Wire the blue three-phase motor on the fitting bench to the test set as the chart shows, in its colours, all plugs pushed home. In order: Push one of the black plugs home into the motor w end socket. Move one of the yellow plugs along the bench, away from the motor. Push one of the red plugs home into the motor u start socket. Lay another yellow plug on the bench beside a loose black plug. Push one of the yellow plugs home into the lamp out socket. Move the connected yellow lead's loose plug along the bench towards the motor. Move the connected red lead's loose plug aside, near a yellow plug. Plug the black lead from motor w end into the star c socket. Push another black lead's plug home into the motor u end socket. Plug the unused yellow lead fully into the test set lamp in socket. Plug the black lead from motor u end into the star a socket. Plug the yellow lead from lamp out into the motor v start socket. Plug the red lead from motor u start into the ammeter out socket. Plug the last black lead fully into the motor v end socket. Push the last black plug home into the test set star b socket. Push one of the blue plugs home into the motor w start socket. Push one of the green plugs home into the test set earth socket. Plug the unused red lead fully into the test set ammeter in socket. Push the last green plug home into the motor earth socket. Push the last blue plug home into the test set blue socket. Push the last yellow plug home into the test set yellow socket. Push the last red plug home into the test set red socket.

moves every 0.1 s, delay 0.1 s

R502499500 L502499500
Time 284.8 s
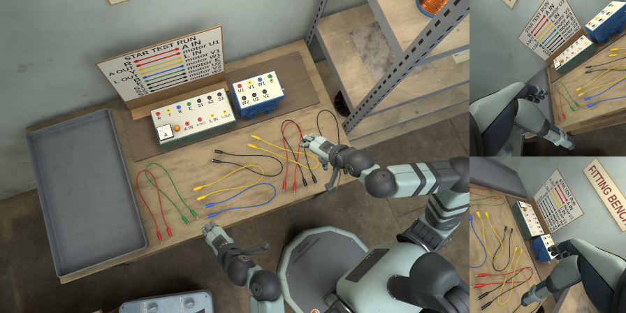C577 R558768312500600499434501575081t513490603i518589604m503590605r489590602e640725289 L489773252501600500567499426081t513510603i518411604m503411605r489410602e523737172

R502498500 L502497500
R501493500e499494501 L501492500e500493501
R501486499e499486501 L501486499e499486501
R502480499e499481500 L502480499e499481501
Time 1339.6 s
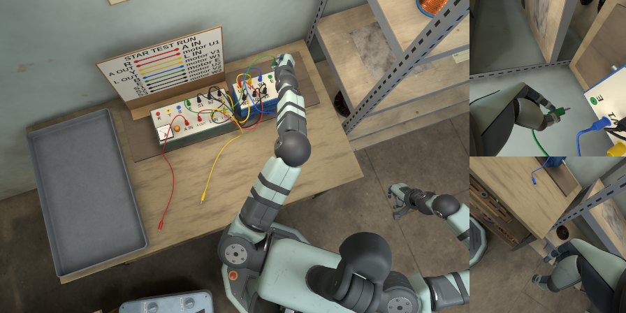C577 R638825285506594467478533592017t513518604i513560605m505536563r492534556e674743227 L533802404448572546433499426002t511473605i514454606m506462553r491464547e535724304

L498521499i501509497
L499511498501500500500t502490497
Lt501490497i501511496
hold
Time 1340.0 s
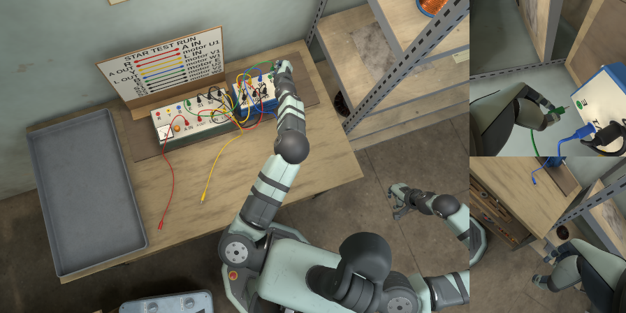C577 R638825285506594468478533592017t513518604i513560605m505536563r492534556e674743227 L533809404447570548434500425002t513472604i513452606m506462553r491464547e535730307

hold
hold
L497504499501500501500
L496509499502500502500
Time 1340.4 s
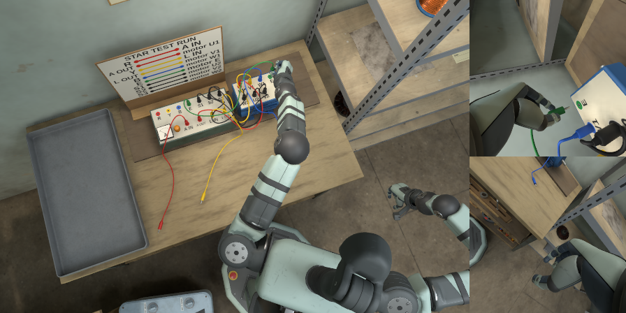C577 R637825285506594468478533592017t513518604i513560605m505536563r492534556e674743227 L533809404447570548434500425002t512472604i513453606m506462553r491464547e535730307

L497511499t500490497
L498509500
L498507499
L498505499
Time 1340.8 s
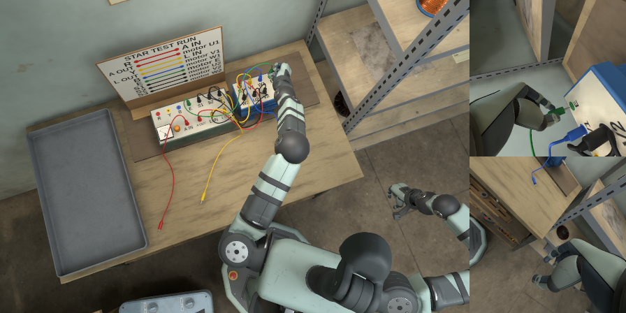C577 R638825285506594467478533592017t513518604i513560605m505536563r492534556e674743227 L532814404445568549434500425003t512473604i513453606m506462553r491464547e536734308

L499502499
L499502499
hold
Lt500489497i502512496
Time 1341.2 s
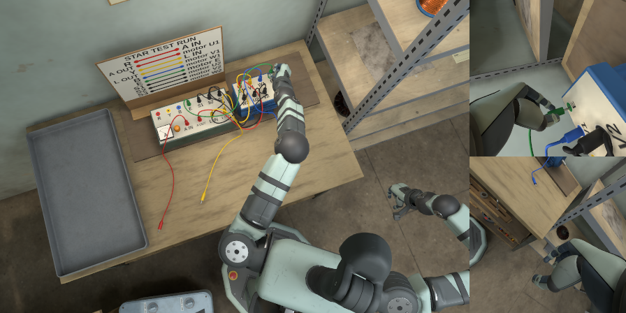C577 R638825284506594468478533592017t513518604i513560605m505536563r492534556e674743227 L532815404445568549434500425002t511472604i513453606m506462553r491464547e536735309

Lt501487496i503514495
Lt502485495i503516493
Lt503483494i503518492
Lt503481493i502519491
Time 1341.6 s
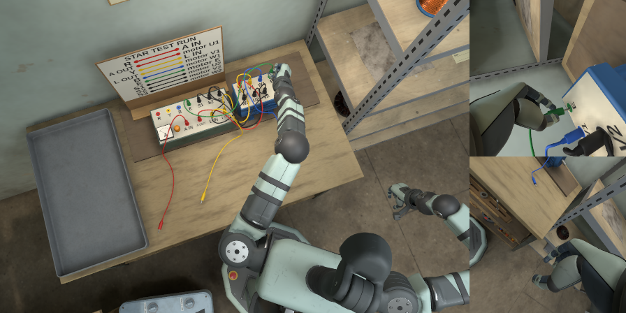C577 R638825285506594468478533592017t513518604i513560605m505536563r492534556e674743227 L533815404445568549434501425002t510472604i515454606m506462553r491464547e536735309

Lt504479492i503520490
Lt504479492
hold
L498499499
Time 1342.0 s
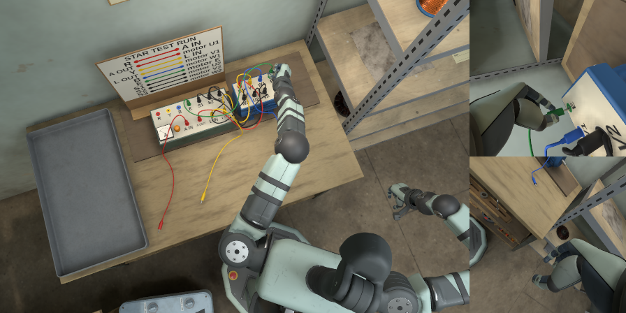C577 R638825285506594468478533592017t513518604i513560605m505536563r492534556e674743227 L533815404445568549434500425001t509472604i514454605m506462553r491464547e536735309

L498497500
L499497500
L501496500t504485495i502514495
Lt504490497i501509497
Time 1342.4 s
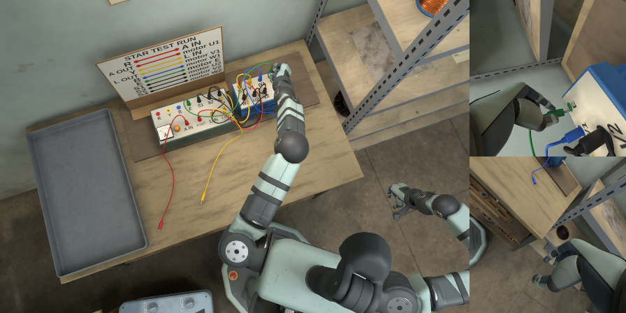C577 R637825285506594467478533592017t513518604i513560605m505536563r492534556e674743227 L532815404445568549434500425001t508472604i514455605m506462553r491464547e536735309

Li502509497
hold
hold
hold
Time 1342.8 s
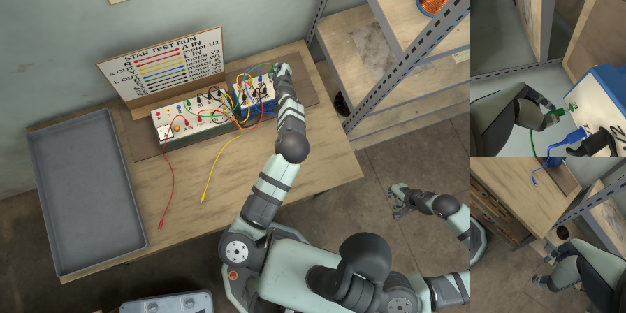C577 R638825285506594468478533592017t513518604i513560605m505536563r492534556e674743227 L533814404445568549434500425002t510473604i514454606m506462553r491464547e536735308

hold
hold
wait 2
L498500498505500495500
L498500497509500492500
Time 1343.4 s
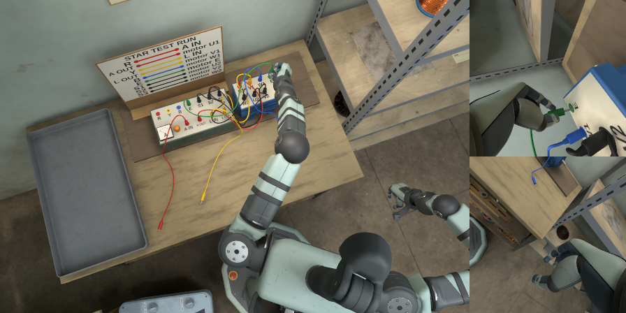C577 R638825285506594468478533592017t513518604i513560605m505536563r492534556e674743227 L533814404446568549434502425002t510472604i515454606m506462553r491464547e536735308

L498501497507500494500
L498502499
L498503499
L499502499
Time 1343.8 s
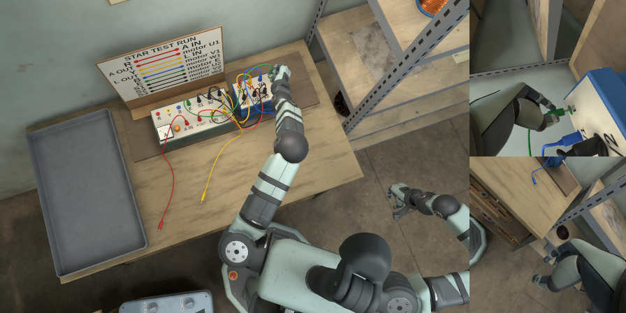C577 R637825285506594468478533592017t513518604i513560605m505536563r492534556e674743227 L533815404451568555434512426002t510472604i515454606m506462553r491464547e536735309

Lt504489497
hold
hold
hold
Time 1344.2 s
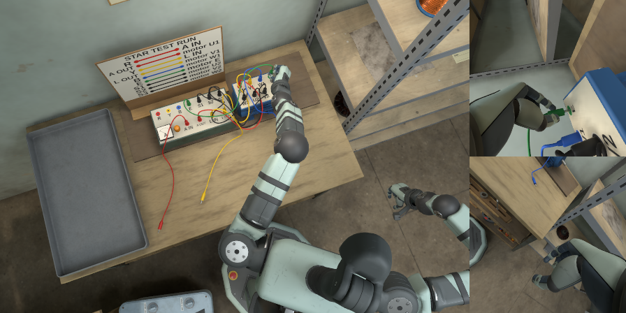C577 R638825285506594468478533592017t513518604i513560605m505536563r492534556e674743227 L533815403451568555434512426002t510472604i515454606m506462553r491464547e536735309

hold
L497500498503500497500
L496500497506500495500
L497500498505500496500t504488497i501511496
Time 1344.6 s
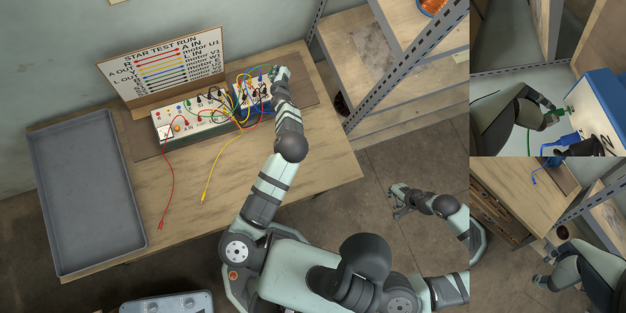C577 R638825285506594468478533592017t513518604i513560605m505536563r492534556e674743227 L533815403453567557434516426002t510472604i515454606m506462553r491464547e535735309

Lt504486496i501513495
Lt504488497i501511496
Lt504489497i501510496
hold
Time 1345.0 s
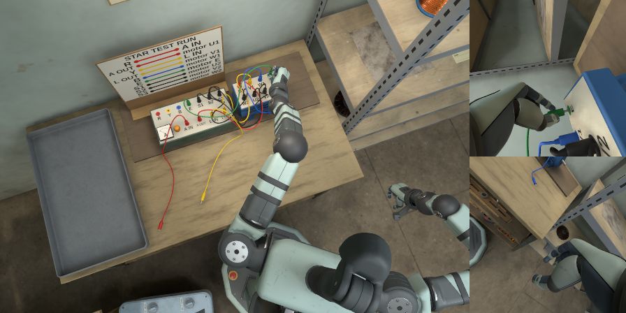C577 R637825285506594468478533592017t513518604i513560605m505536563r492534556e674743227 L532816403454566559435520427002t510472605i514454606m506462553r491464547e535735309

hold
L499501499
L498502498
L498503499t505488496i502511496
Lt505486495i502513495
Lt505484495i503515494
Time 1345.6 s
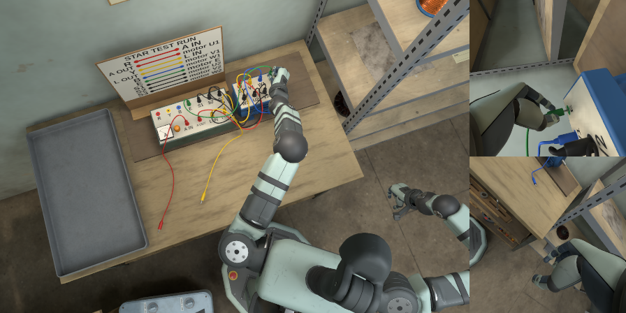C577 R638825284506594468478533592017t513518604i513560605m505536563r492534556e674743227 L532816403454566559435520427002t510472604i513454606m506462553r491464547e535736309

L500503499t505483494i503517493
L500503498t505481493i503519491
L499503496t506480492i502521490
L498503496t506481493
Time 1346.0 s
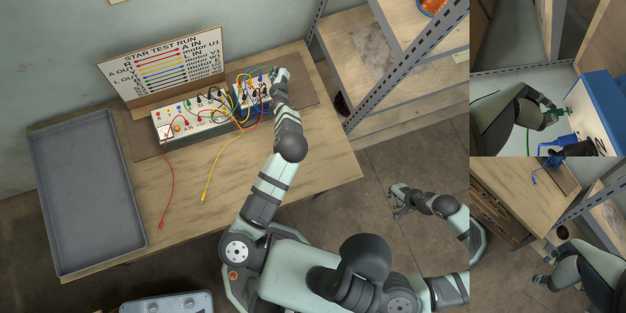C577 R638825285506594468478533592017t513518604i513560605m505536563r492534556e674743227 L533816403454566559435520427000t510471604i516454606m506462553r491464547e535736309

L496503497
Lt507480492i504520491
L496499501t504485494
L497499501t502503502i499495502m499501510r500503509
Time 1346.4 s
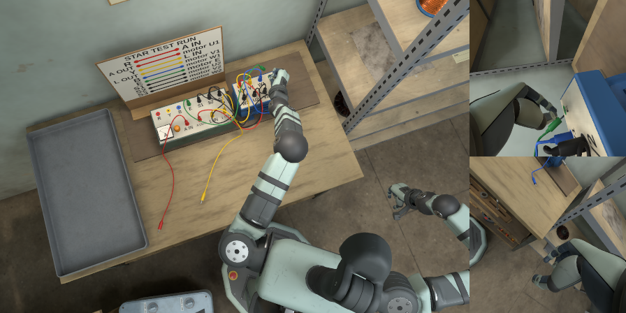C577 R637825285506594467478533592017t513518604i513560605m505536563r492534556e674743227 L532817402454567559435520427000t510466603i515461603m506462553r491464547e535736309

L499499501t503500502i500497502
L500499501t503498501i500498501
L501498500t502495500m500500502
Lt502493498i501507498r500499500
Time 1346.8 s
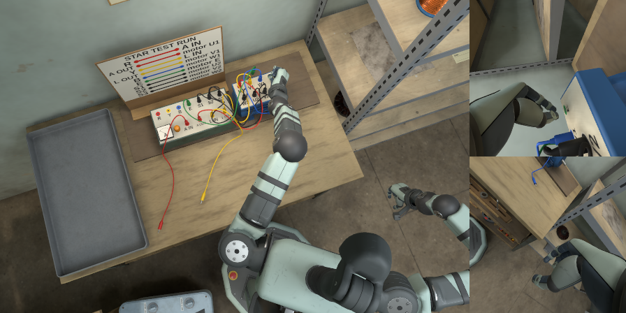C577 R638825285506594468478533592017t513518604i513560605m505536563r492534556e674743227 L532817403454566559435520427000t512467605i514457605m505463562r491467555e535736310

Lt501496498i500505498m501500497r500500497
Lt501496498
Lt501496499m500500497r500500497
Lm500500497
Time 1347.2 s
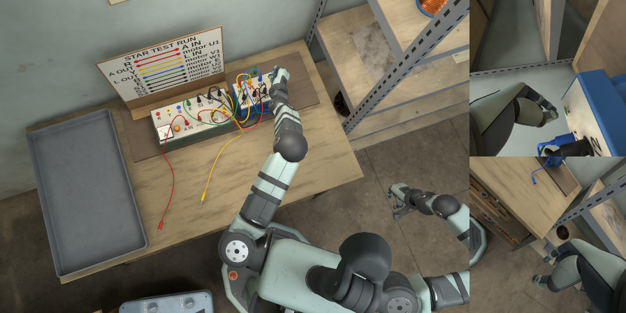C577 R638825285506594468478533592017t513518604i513560605m505536563r492534556e674743227 L532817403454566559435520427000t512467604i514458605m506463560r491466553e535736309

Lr500499498
Li501504499
hold
L499497499t501497499i501503499
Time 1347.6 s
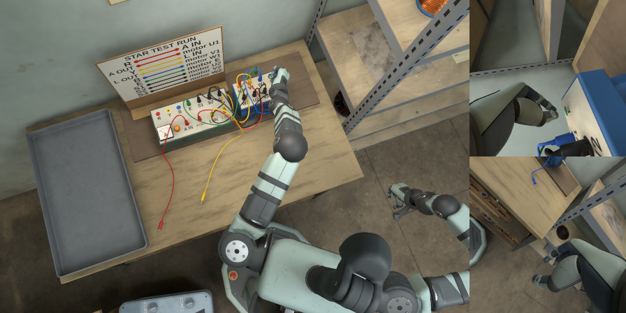C577 R638825285506594468478533592017t513518604i513560605m505536563r492534556e674743227 L533817403454566559435520427000t512466605i514457605m505463557r491466551e535736309

L500491500499499500500t501503499i500497500m500500502r500500502
L502485501498496501500t501510500i499489501m500500504r500501504
L503483501495492502500t501512500i498485500m500500505r500501504
L504483502493489503500e500496498
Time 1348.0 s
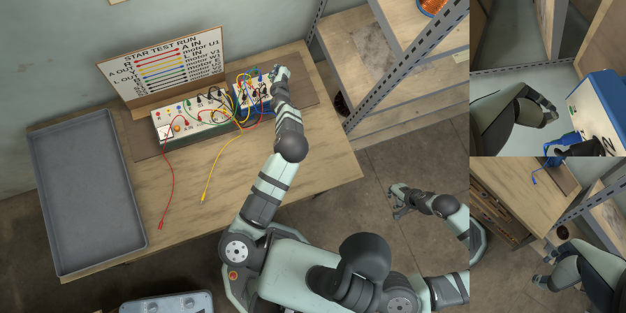C577 R637825285506594467478533592017t513518604i513560605m505536563r492534556e674743227 L533814403452567557437518425000t512469604i514454605m505463559r491466553e536734308

L505483503493488503500e498500501
L504484504493488502500
L503486504493489502500
L504489503494491502500
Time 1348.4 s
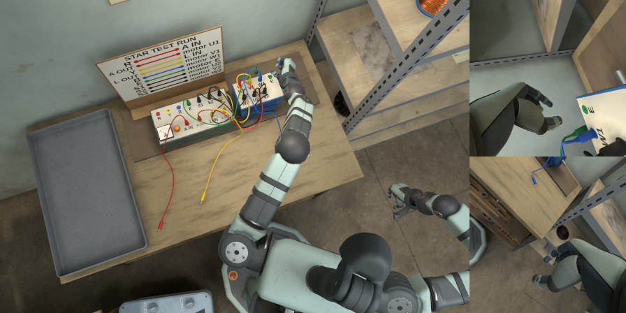C577 R638825285506594468478533592017t513518604i513560605m505536563r492534556e674743227 L535807404441570540450508414013t513478604i513442605m506463563r491467555e536733308

L504492502496493502500
L502494501498496501500
L500497500499498501500
hold
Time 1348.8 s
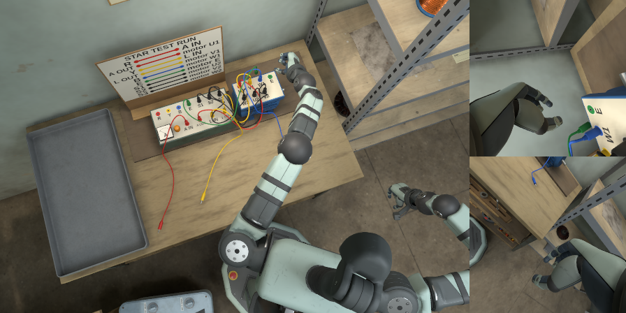C577 R638825285506594467478533592017t513518604i513560605m505536563r492534556e674743227 L537803405436571529460500409014t513479604i513442605m506463563r491467555e538737308

hold
hold
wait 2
L498500498
hold
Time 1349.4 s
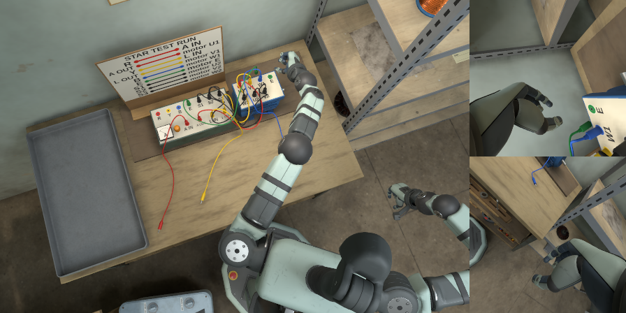C577 R638825285506594468478533592017t513518604i513560605m505536563r492534556e674743227 L537803406435570528460500408014t513479604i513442605m506463563r491467555e539738308

hold
L498499499
L495499498 B500500499
L491499498 B501499497
L488499497500499499500 B503497495
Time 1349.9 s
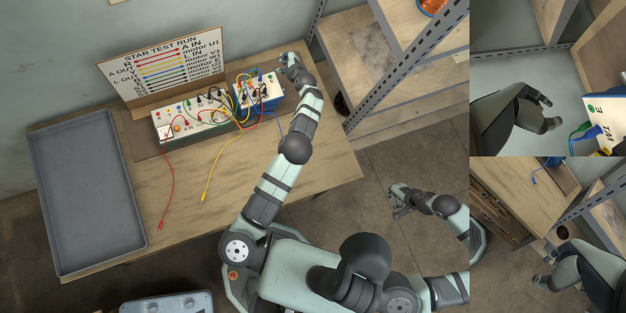C577 R638825285506594467478533592017t513518604i513560605m505536563r492534556e674743227 L537803405435570528460500408014t513479604i513442605m506463563r491467555e538737308

L484499496500498500500 B504496493
L481499495500498500500 B505495490
L476499494500498500500 B506494488
L472499493500497500500 B508492486
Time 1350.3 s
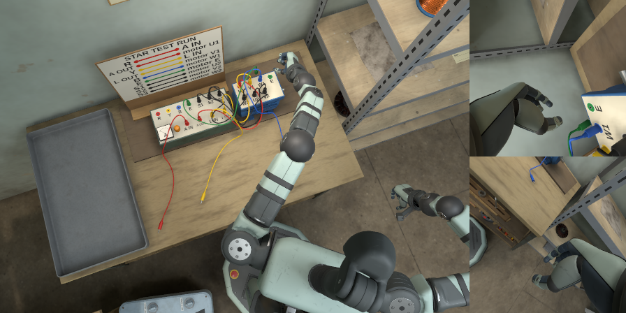C577 R641825284506594467480533592017t513518604i513560605m505536563r492534556e676743225 L536803405435571528460500408014t513479604i513442605m506463563r491467555e540734309

L469499493500497500500 B508492485
L466499493500497500500 B509491483
L462499492500496500500 B509490482
L460499491500496500500 B510489480
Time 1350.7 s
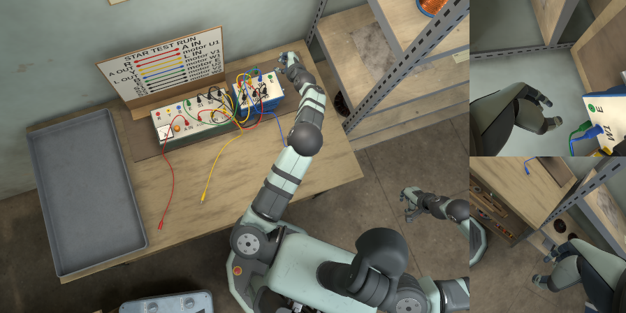C577 R649825281504594467485533593017t513518604i513560605m505536563r492534556e681743221 L537803405435571528460500408014t513479604i513442605m506463563r491467555e544728312

L459499490500496500500 B511489479
L457499490500496500500 B511489479
L457500490500495500500 B511489479
L456500490500495500500 B511489478
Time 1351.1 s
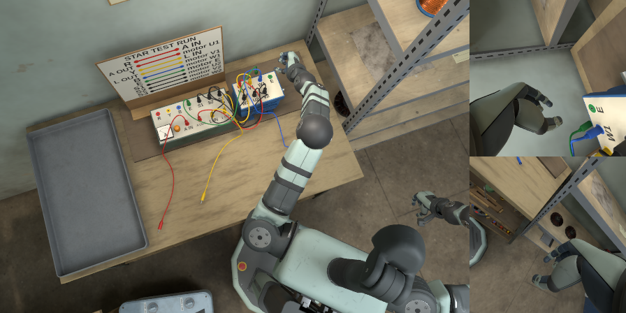C577 R659825278502594467491533594017t513518604i513560605m505536563r492534556e688743216 L537803405435571529460500409014t513479604i513442605m506463563r491467555e549722316

L456499491500496500500 B512489478
L457499490500496500500 B511488478
L458499491500496500500 B511488479
L459499491500496500500 B511489479
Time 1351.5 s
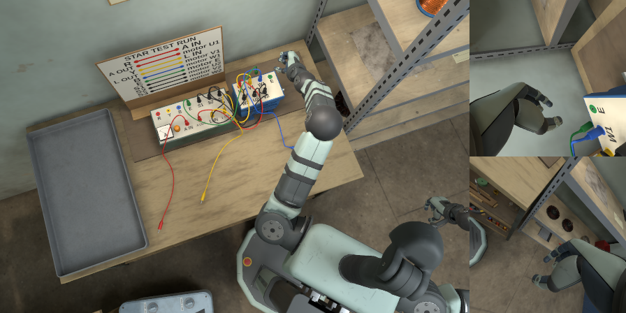C577 R669825273500594467497533594017t513518604i513560605m505536563r492534556e694743209 L537803406435571529460500409014t513479604i513442605m506463563r491467555e555717320

L462499491500496500500 B510490480
L463500492500496500500 B509491482
L466499493500497500500 B508491484
L470499494500497500500 B508492485
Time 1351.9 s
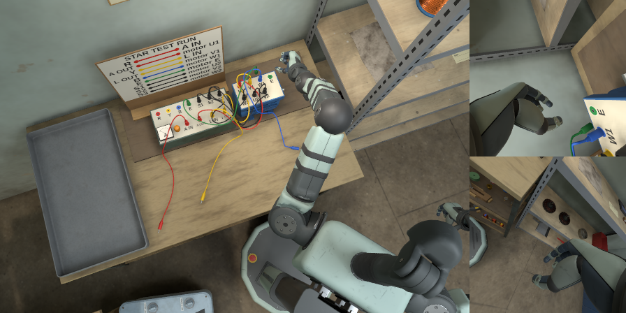C577 R678825268498594467503533594017t513518604i513560605m505536563r492534556e699743203 L538803405435571529460500409014t513479604i513442605m506463563r491467555e559714323

L474499494500497500500 B507493487
L478500495500498500500 B506495489
L481500496500498500500 B505495491
L485499497 B504496493
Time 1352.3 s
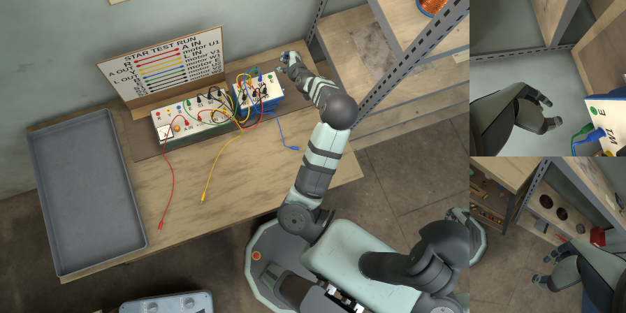C577 R684825265496594467506533594017t513518604i513560605m505536563r492534556e702743199 L538803406435571529459500409014t513479604i513442605m506463563r491467555e562712326

L490499498 B502498495
L494499499 B501499497
L496500499
hold
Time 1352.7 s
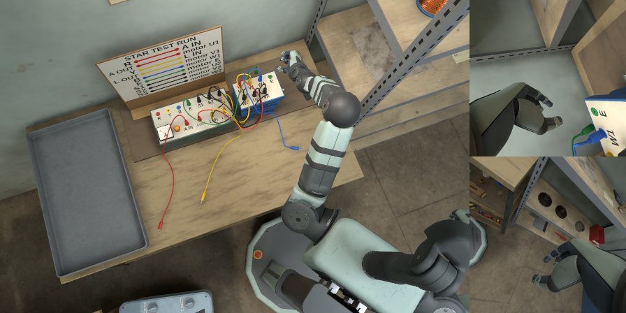C577 R687825263496594467508533594017t513518604i513560605m505536563r492534556e704743197 L539803406435571529459500409014t513479604i513442605m506463563r491467555e563712326

hold
hold
Lt500499500
L498499501500496500500t500498500i500501500
L497500504500492499500t501493499i501506499m500500499r500500499
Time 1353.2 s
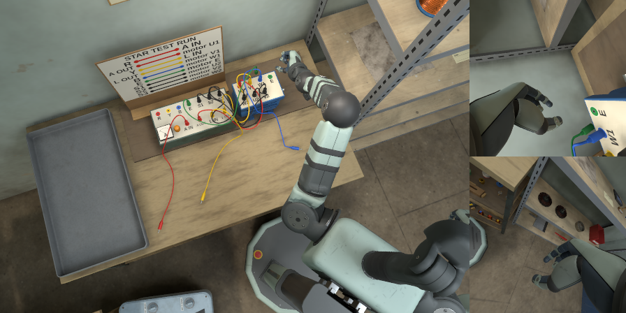C577 R687825263496594467508533594017t513518604i513560605m505536563r492534556e704743197 L538803406435571529459500409013t513479604i513442605m506463563r491467555e563712326

L496500507501488499500t500499500i500501500m499500500r500500501
L494501509501484499500t500501500
L493502510501482499500r500500501
L493503509501482499500
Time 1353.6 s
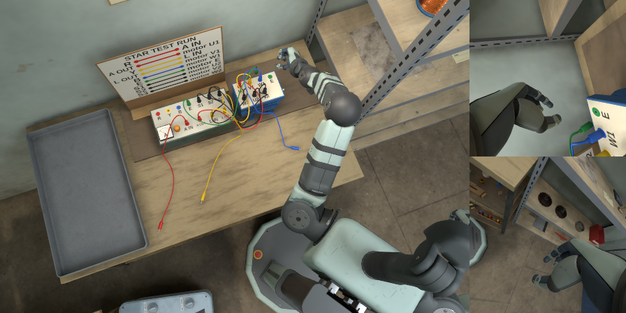C577 R687825263496594467508533594017t513518604i513560605m505536563r492534556e704743197 L537803409432571518476501403010t513476604i513444605m505463562r491467556e566716329

L492503507501483500500
L491504506501483500500
L491505506501483499500
L491505505502483499500
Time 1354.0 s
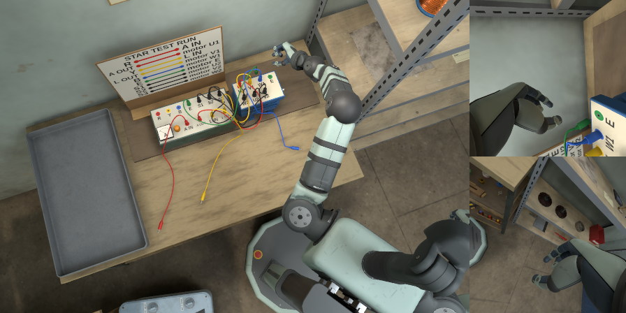C577 R687825263496594467508533594017t513518604i513560605m505536563r492534556e704743197 L533805412430572500502502400011t513477604i513444605m505463563r491467556e569725333

L491506504502482499500
L491507504501482499500
L491507503501483499500
L491507502501483499500
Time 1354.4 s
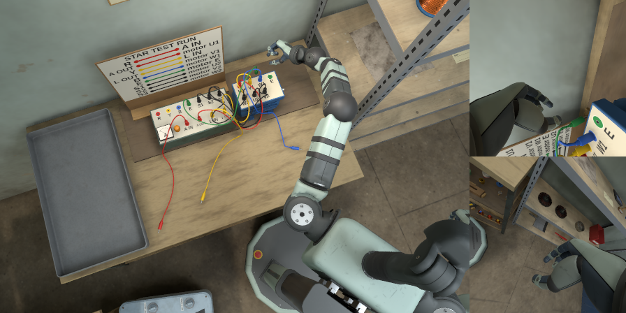C577 R687825263496594467508533594017t513518604i513560605m505536563r492534556e704743197 L530808414434573483529504404011t513477604i513444605m505463563r491467556e570738337

L490508501501482499500
L491509500501483499500
L493510500501486499500
L495510499500489499500
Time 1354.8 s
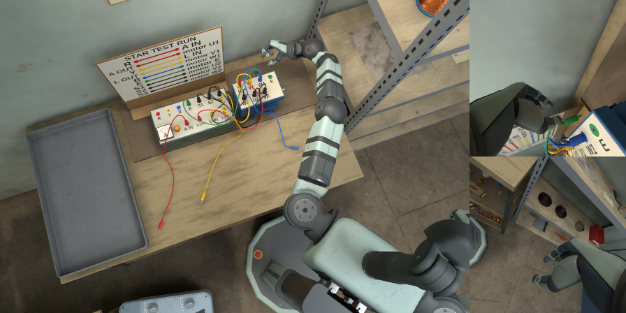C577 R687825263496594467508533594017t513518604i513560605m505536563r492534556e704743197 L526811415442574467554505416011t513477604i513444605m505463563r491467556e568757340

L496510497500493500500
L497510497
L498506497
hold
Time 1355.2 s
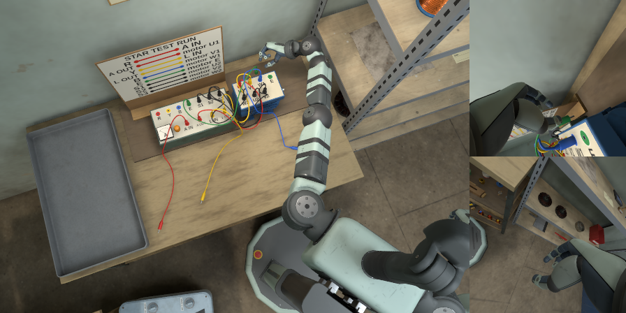C577 R686825263496594467508533594017t513518604i513560605m505536563r492534556e704743197 L525816415446574461563505422011t513477604i513444605m505463563r491467556e562770341

hold
hold
hold
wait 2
L500498497
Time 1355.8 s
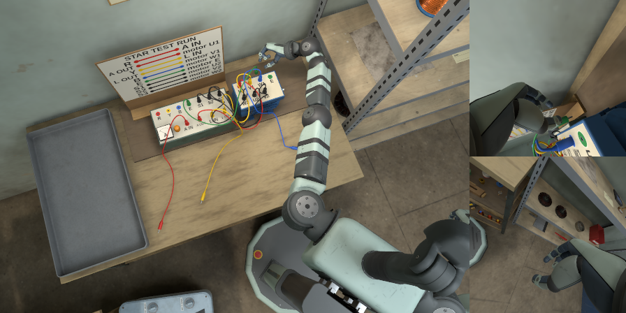C577 R686825263496594467508533594017t513518604i513560605m505536563r492534556e704743197 L525817415446575462563505422011t513477604i513444605m505463563r491467556e562770341

L501498496
hold
hold
hold
